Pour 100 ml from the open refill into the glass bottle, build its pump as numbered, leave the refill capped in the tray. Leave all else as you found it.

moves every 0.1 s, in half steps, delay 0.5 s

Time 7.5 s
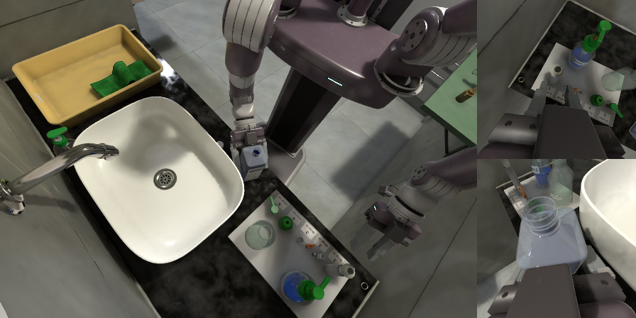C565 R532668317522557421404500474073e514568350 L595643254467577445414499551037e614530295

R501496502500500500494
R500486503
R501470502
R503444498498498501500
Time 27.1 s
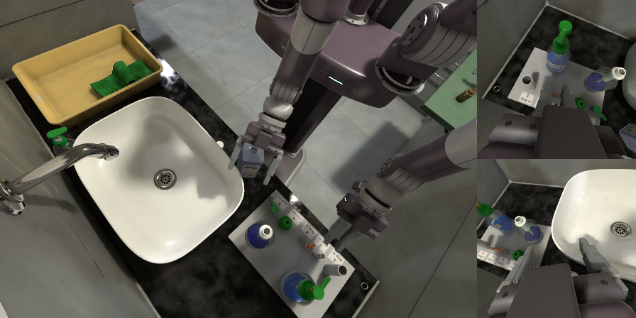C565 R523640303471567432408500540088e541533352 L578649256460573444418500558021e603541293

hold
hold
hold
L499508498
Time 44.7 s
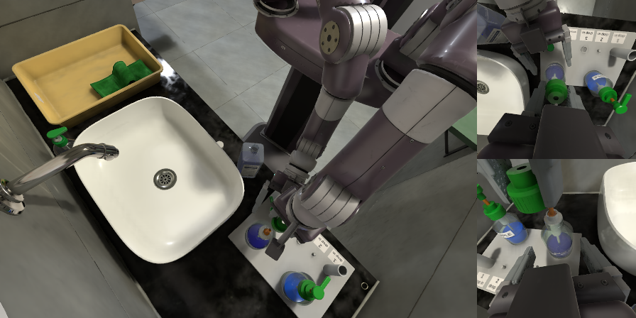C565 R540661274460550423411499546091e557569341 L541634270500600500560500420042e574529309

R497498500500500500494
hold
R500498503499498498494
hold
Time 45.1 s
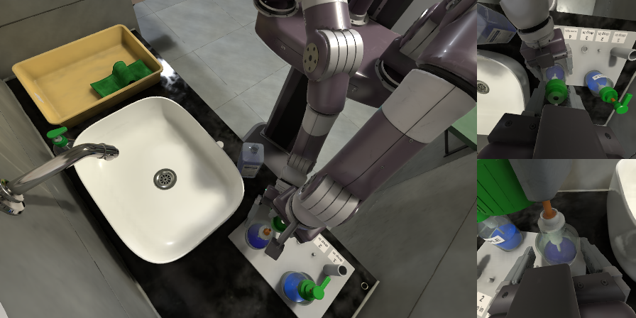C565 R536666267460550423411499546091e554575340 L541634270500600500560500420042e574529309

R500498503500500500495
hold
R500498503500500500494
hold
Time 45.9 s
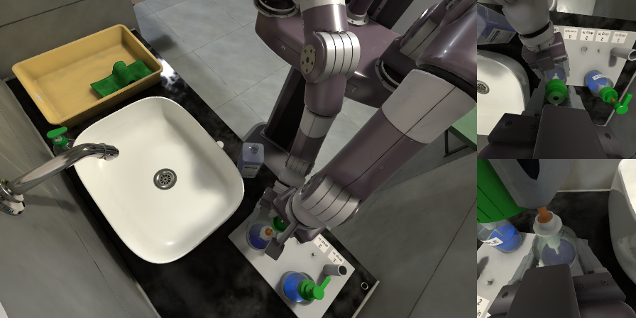C565 R536666266460550423411500546073e554575340 L541634270500600500560500420042e574529309

L479526485
L487534492
L494534499
L500528503
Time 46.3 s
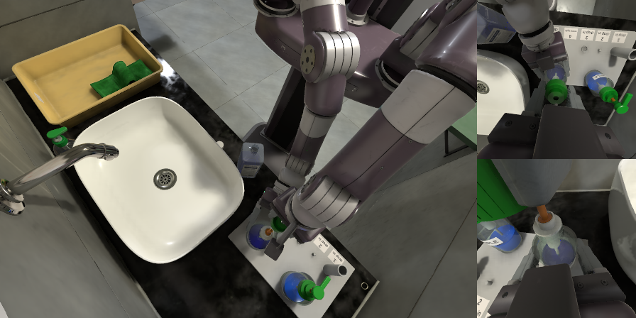C565 R536666266460550423411500546073e554575340 L540634269500600500560500420042e573530308

L500520503
L500516503
L500516503
L500516503
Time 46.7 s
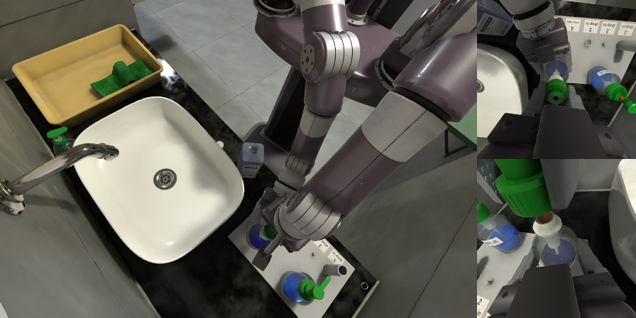C565 R536666266460550423411500546073e554575340 L537641266500600500560500420042e570537305

L500514503
L500510503
L501506502
hold
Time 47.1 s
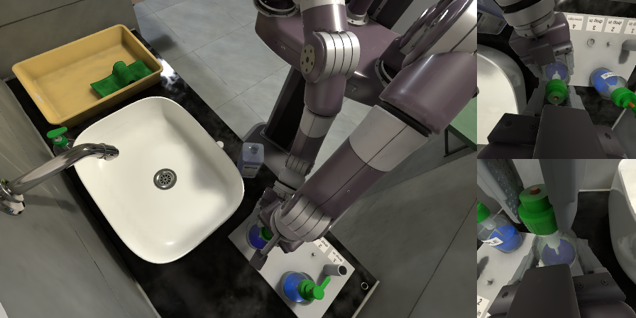C565 R536666266460550423411500546073e554575340 L537645266500600500560500420042e569540304

hold
L500500503499544498500
L500500503499590498500
L501500502500610500500
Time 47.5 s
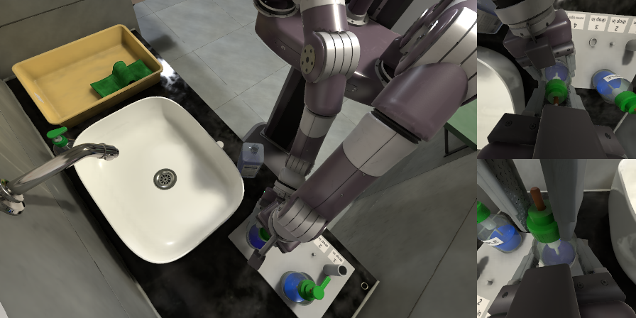C565 R536666266461550423411500546073e554575340 L537649266500600500560500420042e569542304

L501500502500612500500
L500500503500610500500
L500500503499610498500
L500500503500610500500
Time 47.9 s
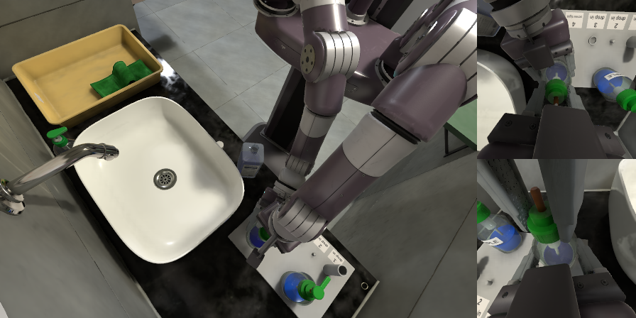C565 R536666266461550423411500546073e554575340 L537649266500600500541500409042e568542304

L501500504500610500500
L501500504500610500500
L501500504499610498500
L501500504499610498500
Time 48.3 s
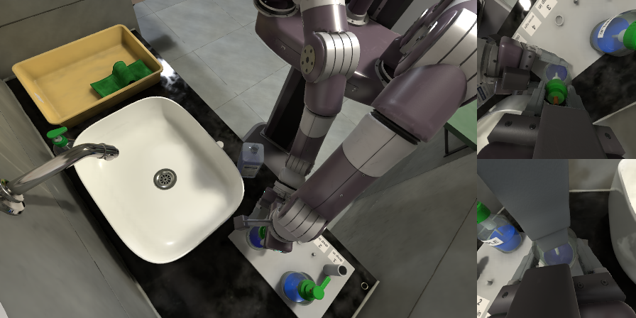C565 R536666266460550423411500546073e554575340 L537649266500600500460500408042e568542304

L501500504500610500500
L502500503502610499500
L502500503499610498500
L504500505499610498500
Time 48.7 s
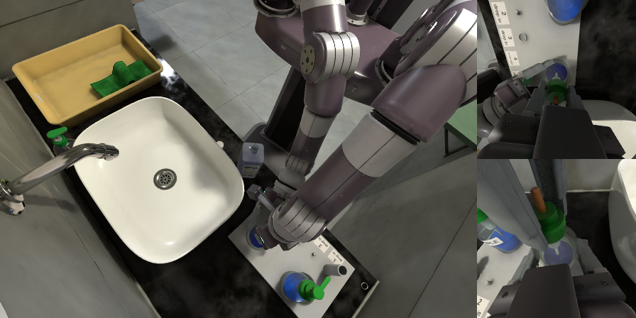C565 R536666266460550423411500546073e554575340 L537649266499600500406499467042e568542304

L502500503499610498500
L502500503500610497500
L502500503499610498500
L502500503500610500500
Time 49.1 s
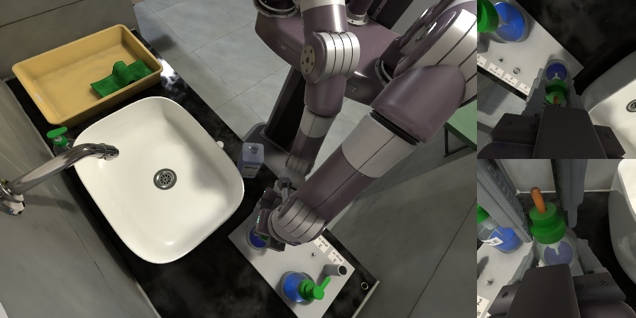C565 R536666266460550423411500546073e554575340 L536649266499600500412499547042e568542304

L504500502500610500500
L504500502499610498500
L504502502499610498500
L502502503499610498500
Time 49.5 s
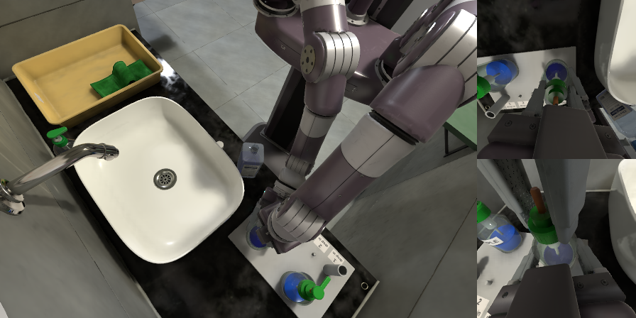C565 R536666266460550423411500546073e554575340 L536649266500600500475500597042e568542304

L503502500499610498500
L503500500500610500500
L503500500500610500500
L503502500499610498500
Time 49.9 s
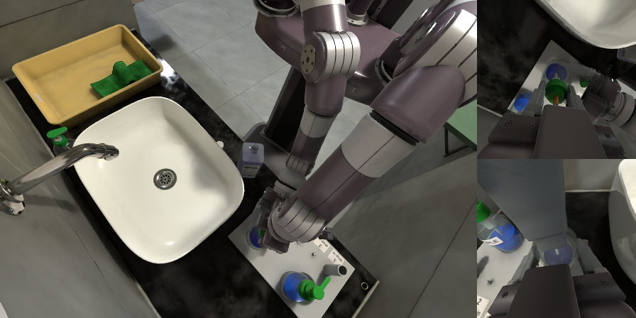C565 R536666266460550423411499546073e554575340 L536649266499600500554500584042e568542304

L501502502499604498500
L501500502500576500500
L501500502500542500510
L501500502500518500509
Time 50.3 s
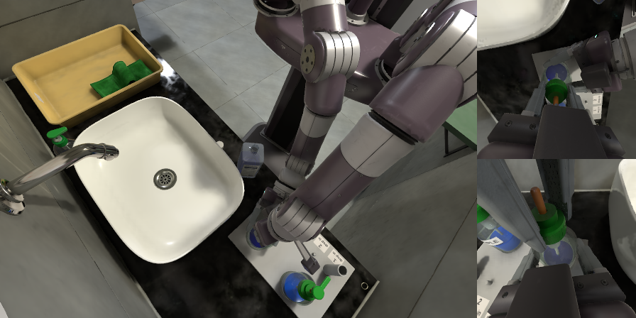C565 R536666266460550423411499546073e554575340 L537649266499600500598501518042e568542303

hold
hold
L498498501499492498500
L498498501499454498500
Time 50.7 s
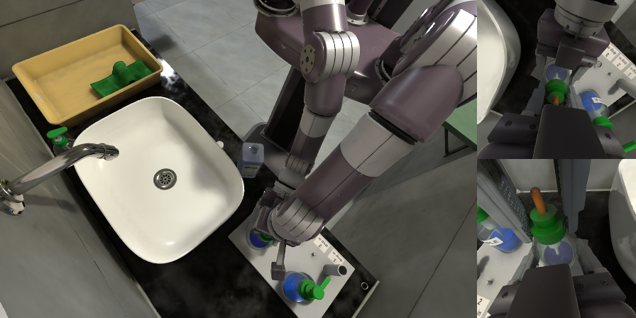C565 R536666266461550423411500546073e554575340 L537649266500600500589500454043e568543304

L500498503500412500500
L501498502500392500500
L501498502500388500500
L500498503499388498500
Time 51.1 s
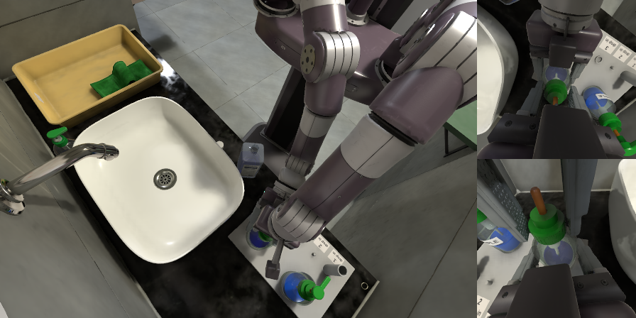C565 R536666266461550423411500546073e554575340 L537650266500600500587500451051e568543303

L500498503499390498500
L500498503498390501500
L500498503498390501500
L500496503500388500500
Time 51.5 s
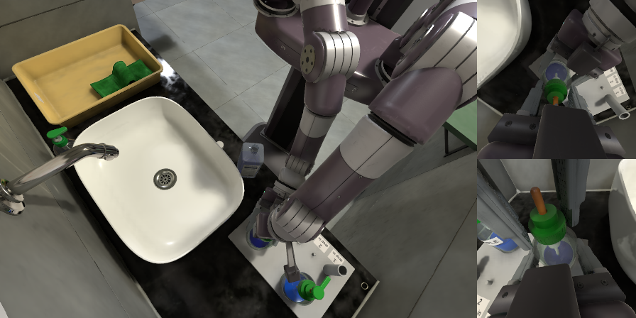C565 R536666266461550423411500546073e554575340 L537650266500600500599500513051e568543303

L500496503500388500500
L500498503500390500500
L500498503500390500500
L500498503500390500500
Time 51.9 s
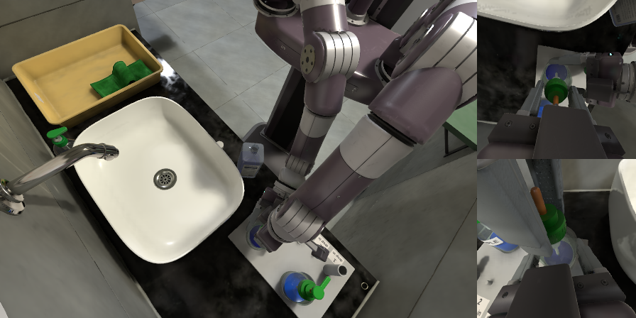C565 R536666266461550423411500546073e554575340 L537650266500600500557501582051e568543303

L500498503500390500500
L500498503500388500500
L500498503500388500500
L500498503500388500500
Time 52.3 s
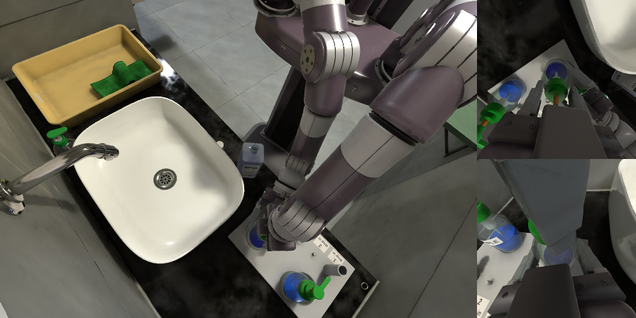C565 R536666266461550423411500546073e554575340 L537650266500600500478500598051e568543303

L500498503500390500500
L500498503500390500500
L500498503500390500500
L500498503499388498500
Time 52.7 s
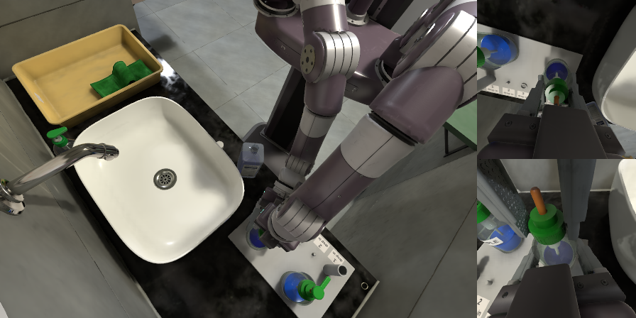C565 R536666266461550423411500546073e554575340 L537650266500600500413500549051e568543303

L500498503499390498500
L500498503500390500500
L501498502500390500500
L501498502500390500500
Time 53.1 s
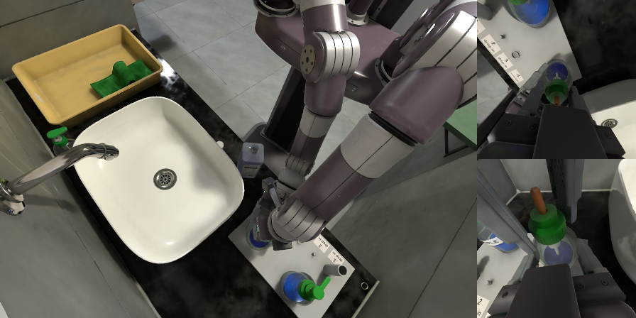C565 R536666266461550423411500546073e554575340 L537650266500600500405500469051e568543303

L500498503497388500500
L500498503497388500500
L500498503500396500500
L500498503500426500500
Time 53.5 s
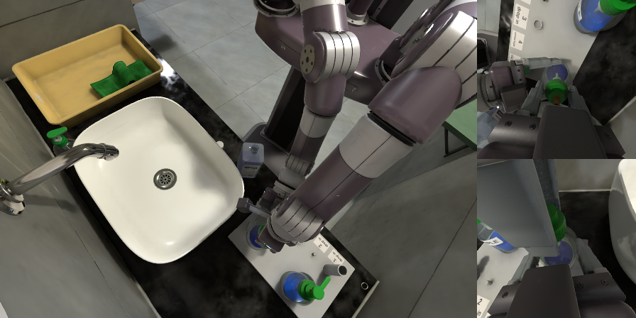C565 R536666266461550423411500546073e554575340 L537650266500600500459500409051e568543303

L500498503500458500500
L500498503500482500500
hold
hold
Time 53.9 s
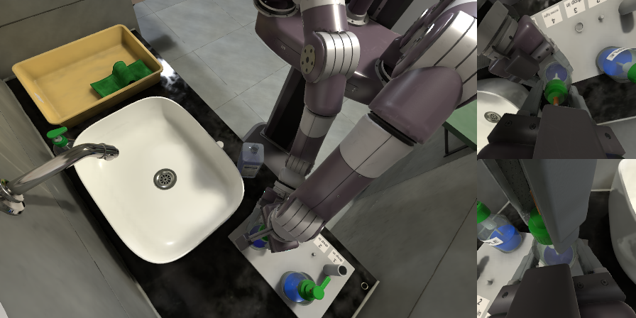C565 R536666266461550423411500546073e554575340 L537650266500600500540500408051e568543303

L500498503500500500486
hold
hold
L501498502497500500492
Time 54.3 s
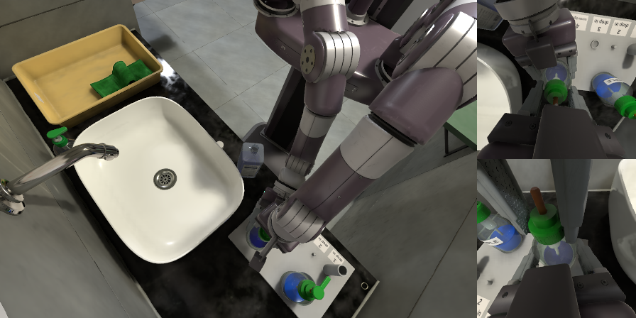C565 R536666266461550423411500546073e554575340 L537650266500600500564500423051e568543303

L500498503497500500491
hold
L501496502500500500500
hold
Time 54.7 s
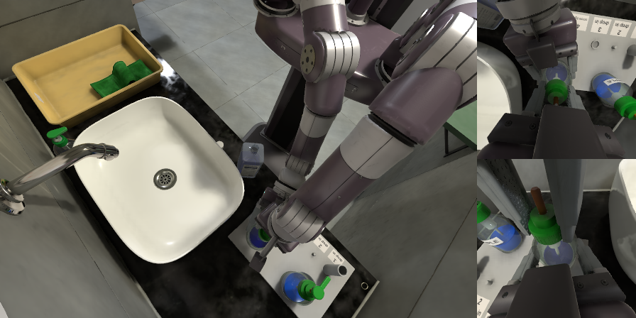C565 R536666266461550423411500545073e554575340 L537650266500600500564500423042e568543303

hold
L500498503499546498500
L500498503499594498500
L501498502500610500500
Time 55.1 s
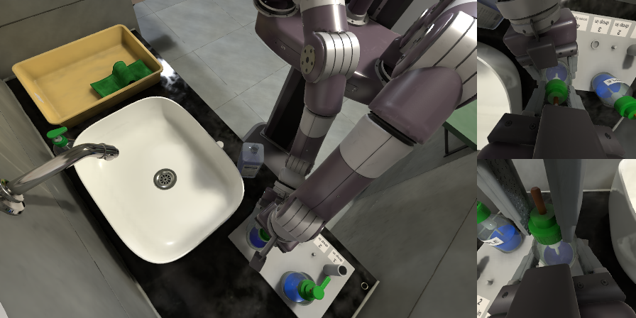C565 R536666266461550423411500546073e554575340 L537650266500600500564500423042e568543303

L501498502500610500500
L500498503500610500500
L500498503500612500500
L500498503500612500500
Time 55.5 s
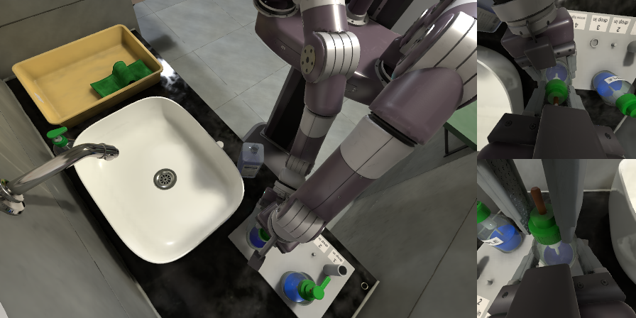C565 R536666266461550423411500546073e554575340 L537650266500600500545500411042e568543303

L501498504500610500500
L501498504500610500500
L501498504502612499500
L501498504502612499500
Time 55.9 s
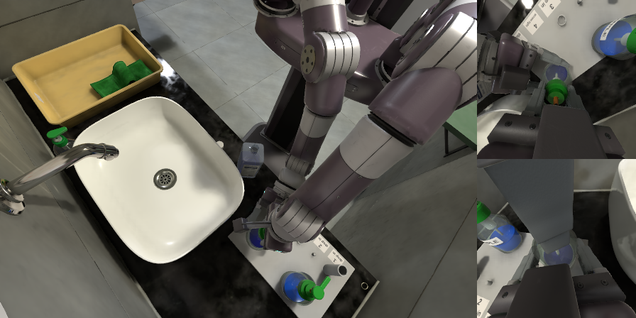C565 R536666266460550423411500546073e554575340 L537650266500600500464500407042e568543303

R498498501500500500500 L502498503502610499500
L502498503502610499500
L502498503502610499500
L502498503502612499500
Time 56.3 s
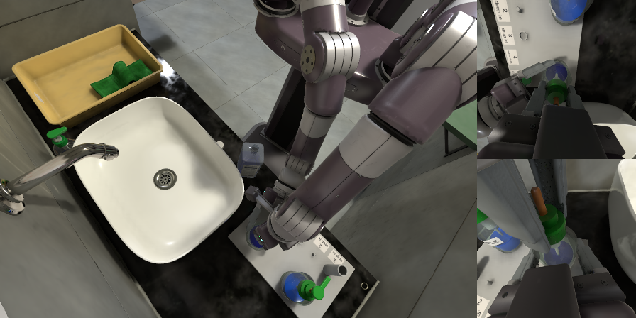C565 R536666266460550423411500546073e554575340 L537650266500600499407500464042e568543303

L502498503500612497500
L502498503499610498500
L502498503499610498500
L502498503500612497500
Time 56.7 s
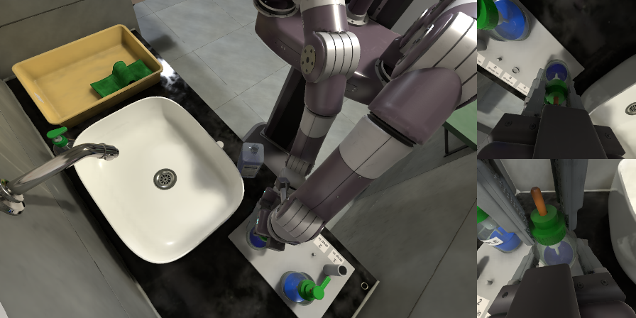C565 R536666266460550423411500546073e554575340 L536650266499600500410500544042e568543303

L502498503500612497500
L502498503499610498500
L502498503499610498500
L502498503499612498500
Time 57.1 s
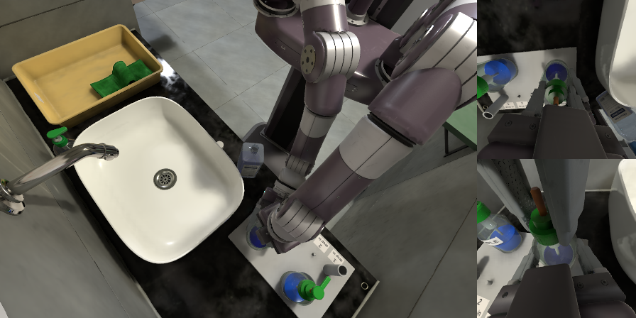C565 R536666266460550423411500546073e554575340 L536650266499600500472500596042e568543303

L501498502499612498500
L503498500499610498500
L503498500499610498500
L501498502499610498500
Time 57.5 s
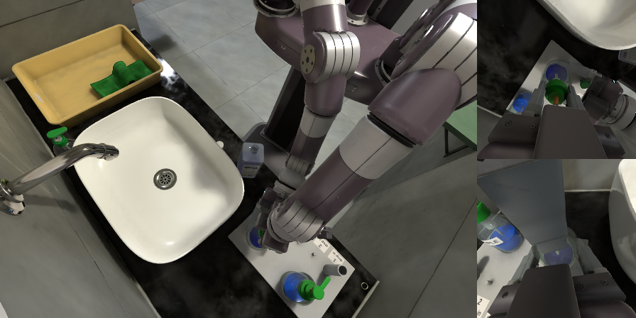C565 R536666266460550423411500546073e554575340 L536650266499600500553501585042e568543303

L501498502499606498500
L501498502499576498500
L501498502500542500510
L501498502500518500509
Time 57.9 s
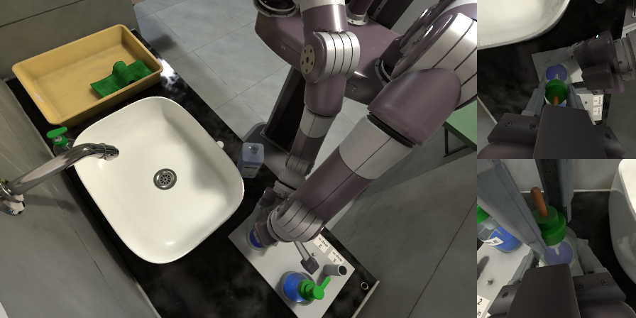C565 R536666266460550423411500545073e554575340 L537651266499600500598501518042e568543303

L500498503499500498500
L500498503499464498500
L500496503500430500500
L500496503500414500500
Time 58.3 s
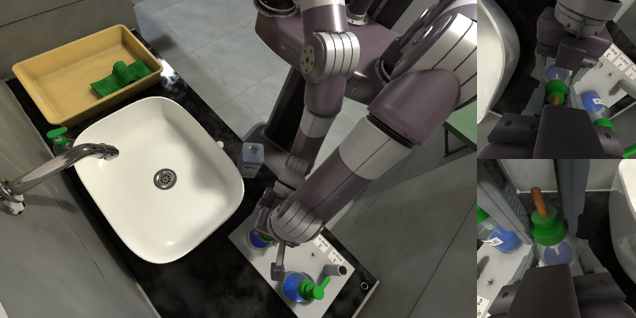C565 R536666266460550423411500546073e554575340 L537651266500600500589500455045e568543303

L500498503499412498500
L500498503499412498500
L500498503500412500500
L500498503500412500500
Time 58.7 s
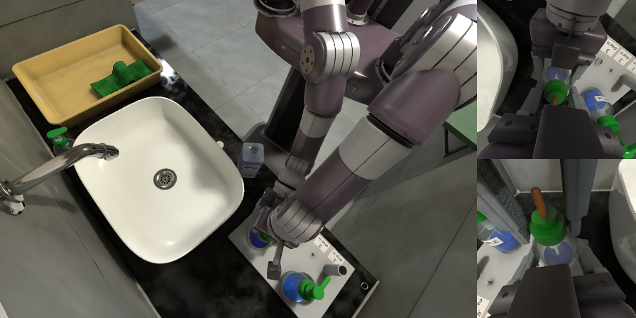C565 R536666266460550423411500546073e554575340 L537651266500600500594500467051e568543303

L500498503499414498500
L500498503499436498500
L500498503498462501500
L501498502498484501500
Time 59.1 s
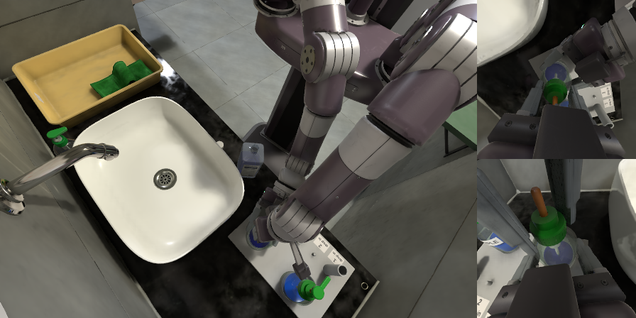C565 R536666266460550423411500546073e554575340 L537650266500600500595500532051e568543303

L501498502500496500500
L500498503
L500498503500500500486
hold
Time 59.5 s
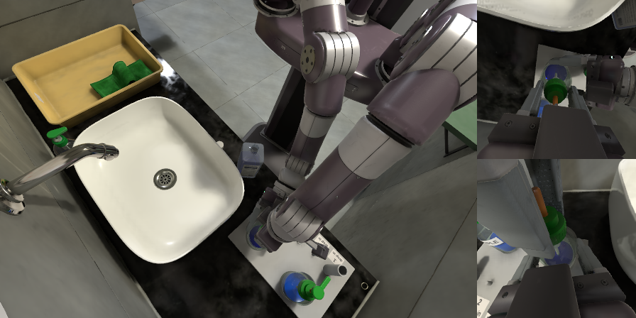C565 R536666266460550423411500546073e554575340 L537651266500600500565500576051e568543303

L500498503
L501498504500500500493
L501498504500508500500
L501498504500544500492
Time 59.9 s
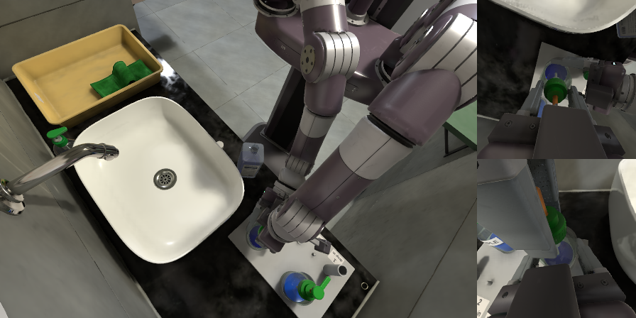C565 R536666266460550423411500546073e554575340 L537651266500600500561500579051e568543303

L501498504500582500500
L501498504500600500500
L501498504502600499500
L501498504502586499500
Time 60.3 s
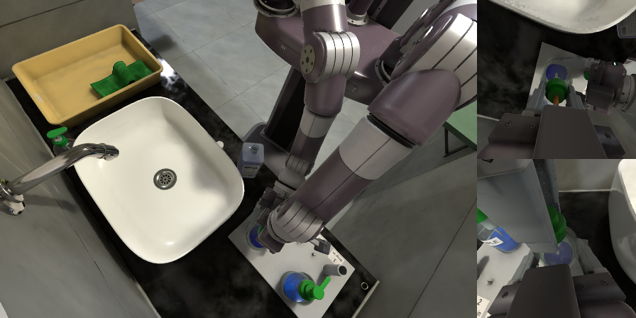C565 R536666266460550423411500546073e554575340 L537651266500600500562500579042e568543303

L501498504500572500500
L501498504500554500500
L502498503500540500500
L502498503502526499500
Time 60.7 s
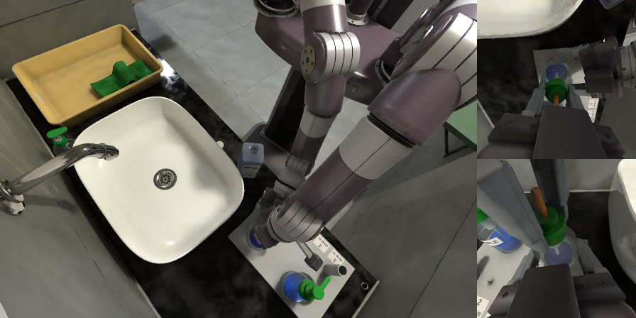C565 R536666266460550423411500546073e554575340 L537651266500600499595501531042e568543303

R500498500
L502498503499512498500
hold
hold
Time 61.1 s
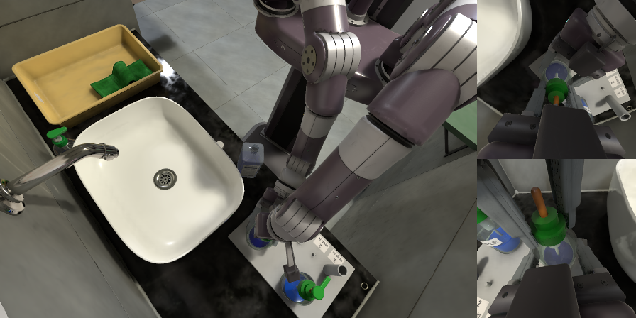C565 R536666267458550424412499548073e555575340 L536651266499600500599501487042e568543303

R500498503500500500500
hold
hold
hold
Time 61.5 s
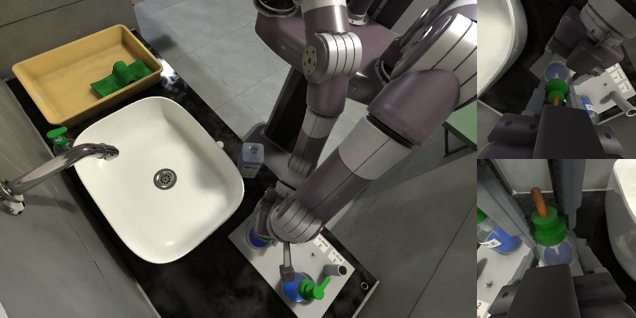C565 R536666267457550425413499549073e555575340 L536651266500600500599500483042e568543303

R498498501500496500516 L501498502499506498510
hold
hold
L501498502
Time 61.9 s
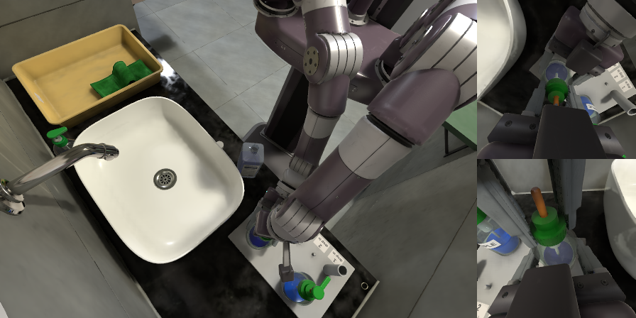C565 R536666267456550426414499551073e556576340 L536651266499600500598501481042e568543303

R502496503 L501496502500502500500
R507492510499492498500 L500488503
R511486519 L500474503
R518474539500496500500 L500448503
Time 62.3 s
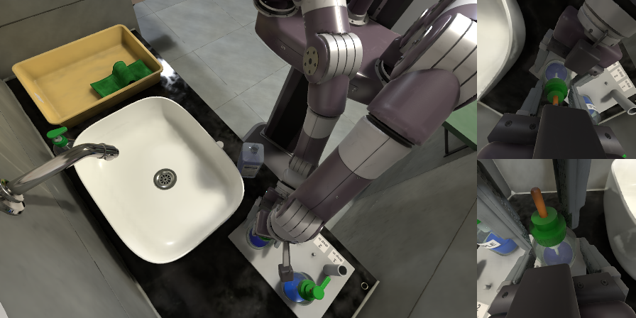C565 R535666267456550425413499550089e555575340 L537651266500600500598500479052e568543303

R528460559 L501424504500498500489
R525436561500496500500 L505410511500490500500
R510416552500492500500 L510408520500480500500
R492418557503486500500 L515436531502470499500
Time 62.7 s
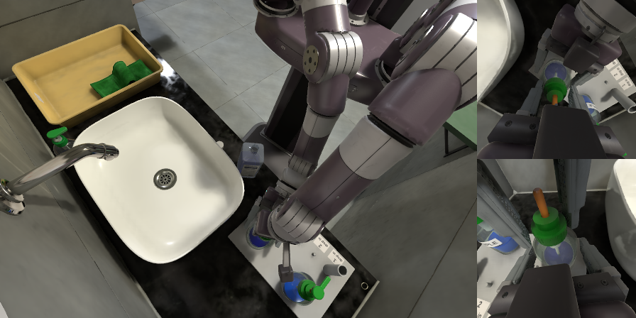C565 R536666268459550424412500547089e555573340 L537649266500600500598500478052e568541304

R477432574506480501500 L522474541502466499500
R470452588507476500500 L527516547500464497500
R466464596506476498500 L532548551500464497500
R466470599504478499500 L531568549500464500500
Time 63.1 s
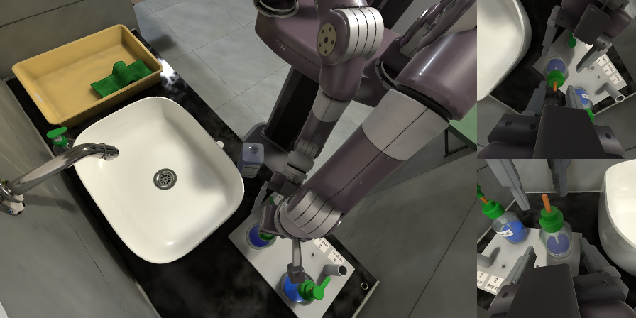C565 R541655279462550422410500544089e558557344 L538633267499600499599501483041e572528309

R466474599503480500496 L528580546500466500500
R469484594503478500500 L524590537500470500500
R472498587503474500500 L517596527500474500500
R478506568502478499500 L511590519500480500500
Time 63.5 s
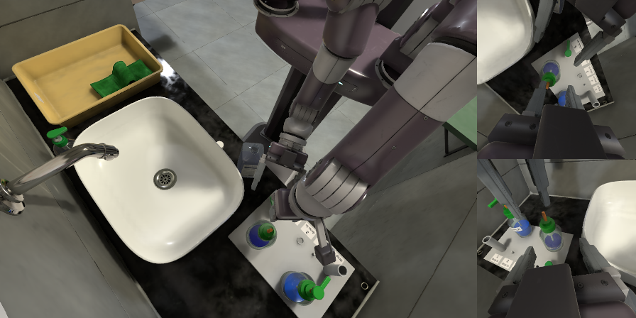C565 R537642296475554420404499529089e549541351 L543631276500600500600500509041e574524312

R487508544502486499500 L507578513498486501500
R494504522500492500500 L506558508
R500500510 L505538504
L501518502500500500500
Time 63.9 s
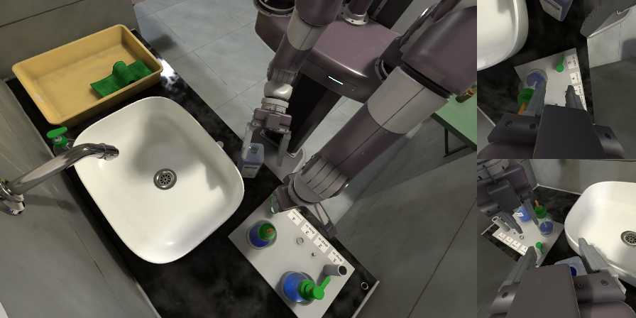C565 R531637316489557418401499513085e535537356 L548649284500600500595500532041e571534310

hold
hold
L501498502
hold
